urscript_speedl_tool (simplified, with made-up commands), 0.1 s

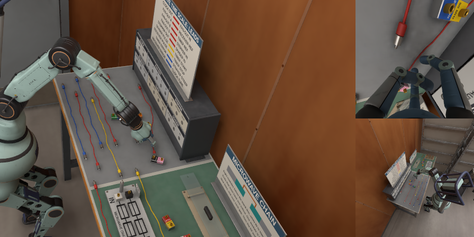R 86 1390 1297, 44 88 20, 84 -48 26, 30, tips 0 28 102, 18 11 146, -18 10 147. Base. Camera 1418, 11 68 72, 99 -16 0

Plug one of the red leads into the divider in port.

speedl(in_tool([-0.002, 0.002, -0.014, 0.22, 0.00, 0.63]), a=5)
rq_move(201)
set_thumb([0.000, 0.000, 0.000])
set_index([0.000, 0.000, 0.000])
set_middle([0.000, 0.000, 0.000])
set_base([0.000, 0.000, 0.00])
